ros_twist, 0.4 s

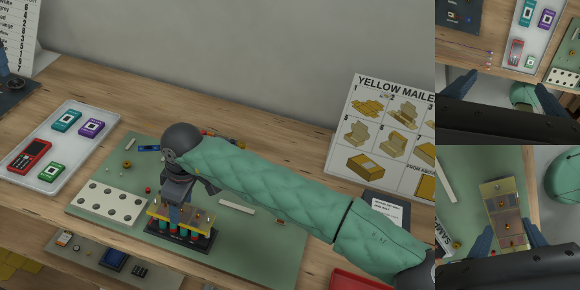R 679 -61 907, 0 0 -100, -100 2 0, 57. L 748 477 1112, 0 0 -100, 0 -100 0, 110. Camera 122 -286 1689, 70 19 -69, 33 -94 7

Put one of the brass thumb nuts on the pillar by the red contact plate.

right_twist: {linear: {x: 0.003, y: 0.003, z: 0.011}, angular: {x: 0.00, y: 0.00, z: 0.00}}
right_gripper: {position: 0.072}
left_twist: {linear: {x: 0.000, y: 0.000, z: 0.000}, angular: {x: 0.00, y: 0.00, z: 0.00}}
left_gripper: {position: 0.110}
